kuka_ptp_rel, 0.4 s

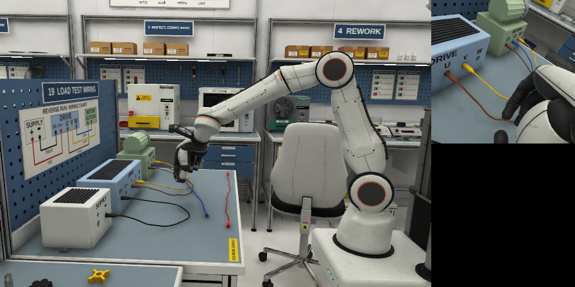R joints 17 14 106 -53 41 80, 658 -253 92, 24 7 -97, 29 -96 1, 9, tips 24 45 154, 25 88 157, 9 62 105, -14 57 93, -30 55 84. Torso joints 444. Base. Camera 492 923 467, 2 -98 -19, -100 -2 2

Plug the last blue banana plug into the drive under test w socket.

PTP_REL {A1 3.76, A2 -4.40, A3 5.37, A4 16.89, A5 -10.76, A6 -25.57}
GRIP(9.1)
